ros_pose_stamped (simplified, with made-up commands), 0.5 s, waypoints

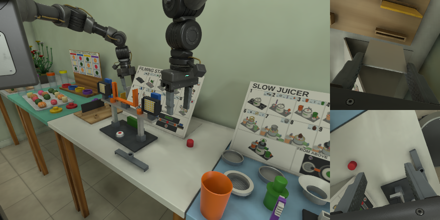R 462 -243 238, 0 0 -100, -100 0 0, 61. L 615 348 139, 5 -19 -98, 98 21 0, 66. Base. Camera 109 -587 448, 60 69 -41, 76 -64 2
right_pose: {position: {x: 0.4617, y: -0.2432, z: 0.2383}, orientation: {x: -0.706, y: 0.708, z: 0.001, w: 0.001}}
right_gripper: {position: 0.0608}
left_pose: {position: {x: 0.6151, y: 0.3476, z: 0.1387}, orientation: {x: 0.625, y: 0.775, z: -0.060, w: 0.078}}
left_gripper: {position: 0.0656}
base: {forward: 0.0000, left: 0.0000, turn_left: 0.000}

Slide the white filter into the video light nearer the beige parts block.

right_pose: {position: {x: 0.4609, y: -0.2431, z: 0.2383}, orientation: {x: -0.706, y: 0.708, z: 0.001, w: 0.001}}
left_pose: {position: {x: 0.5144, y: 0.3185, z: 0.2526}, orientation: {x: 0.821, y: 0.561, z: -0.087, w: 0.061}}
left_gripper: {position: 0.0638}
